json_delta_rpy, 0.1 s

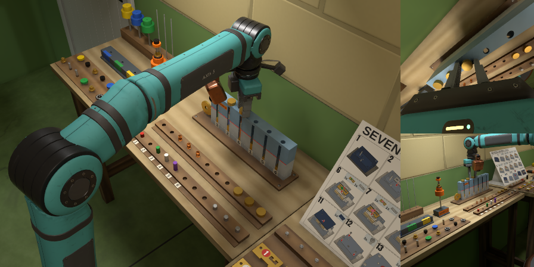R 696 -38 136, 0 1 -100, -63 -77 -1, 31. Camera -64 -468 885, 57 44 -70, 60 -80 -1

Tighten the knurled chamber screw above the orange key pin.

{"arm": {"position": {"x": 0.7, "y": -0.6, "z": -0.2}, "rotation": {"roll": 0.0, "pitch": -0.1, "yaw": -7.6}}}
